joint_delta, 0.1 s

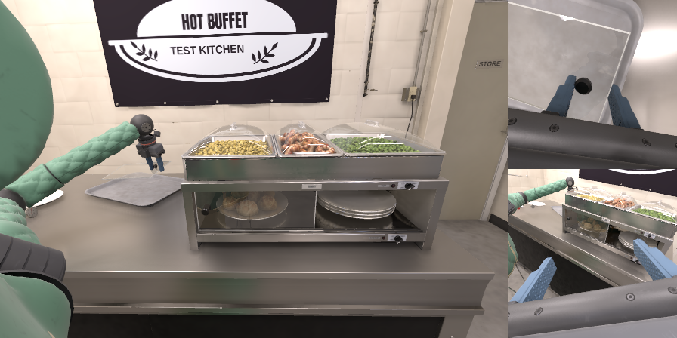R joints 25 45 33 128 -51 85 -37, 472 -402 318, 22 97 -10, 92 -17 37, 110. L joints 132 101 -109 103 78 -103 -155, 531 831 134, 20 16 -97, 43 -90 -6, 46. Torso joints 543. Camera 173 -211 453, 64 70 -32, 73 -69 -2

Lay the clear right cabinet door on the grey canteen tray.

L492497497498498496500490
